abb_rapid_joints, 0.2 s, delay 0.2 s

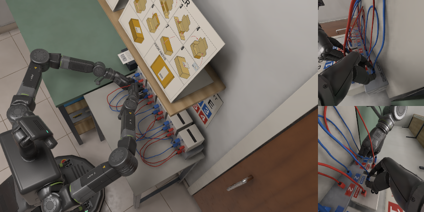R joints 120 2 -122 76 49 -17 12, 666 133 126, 82 3 -58, -3 100 1, 7, tips 15 29 125, 16 58 126, 6 45 65, -10 42 57, -21 41 52. L joints 93 58 -97 90 126 -14 -112, 665 242 46, 86 -2 -51, 1 100 -2, 5, tips 15 -33 125, 15 -62 125, 6 -45 64, -10 -43 58, -22 -41 52. Torso joints 182. Base. Camera 270 -489 1544, 27 32 -91, 86 -50 8
T_ROB_R: MoveAbsJ [120.1,2.3,-121.8,76.3,48.6,-16.6,11.8], vmax, fine, tool0;
T_ROB_R: g_MoveTo 7.0;
T_ROB_R: Set_thumb [15.4,29.3,124.6];
T_ROB_R: Set_index [15.7,57.7,126.5];
T_ROB_R: Set_middle [6.4,44.8,64.8];
T_ROB_R: Set_ring [-9.9,42.3,57.2];
T_ROB_R: Set_little [-21.4,41.2,51.8];
T_ROB_L: MoveAbsJ [92.6,58.0,-97.3,90.1,125.5,-13.6,-112.0], vmax, fine, tool0;
T_ROB_L: g_MoveTo 5.0;
T_ROB_L: Set_thumb [14.8,-33.2,124.6];
T_ROB_L: Set_index [15.4,-61.9,125.5];
T_ROB_L: Set_middle [6.3,-44.6,64.4];
T_ROB_L: Set_ring [-9.7,-42.5,57.5];
T_ROB_L: Set_little [-21.7,-41.4,52.0];
Set_torso [182.0];
Set_base [0.0,0.0,0.0];

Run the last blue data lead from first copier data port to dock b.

T_ROB_R: MoveAbsJ [120.5,1.5,-123.4,74.4,50.4,-14.7,11.1], vmax, fine, tool0;
T_ROB_R: g_MoveTo 0.0;
T_ROB_R: Set_thumb [14.8,38.8,122.0];
T_ROB_R: Set_index [17.2,47.7,122.9];
T_ROB_R: Set_middle [6.4,44.8,64.5];
T_ROB_R: Set_ring [-10.0,42.3,57.7];
T_ROB_R: Set_little [-21.1,41.2,52.3];
T_ROB_L: MoveAbsJ [91.7,56.9,-95.7,88.0,126.2,-14.9,-112.9], vmax, fine, tool0;
T_ROB_L: g_MoveTo 0.0;
T_ROB_L: Set_thumb [16.8,-49.3,119.6];
T_ROB_L: Set_index [17.9,-47.1,120.8];
T_ROB_L: Set_middle [6.8,-44.6,63.0];
T_ROB_L: Set_ring [-10.4,-43.5,56.0];
T_ROB_L: Set_little [-21.7,-41.4,51.0];
Set_base [-0.1,0.0,0.0];
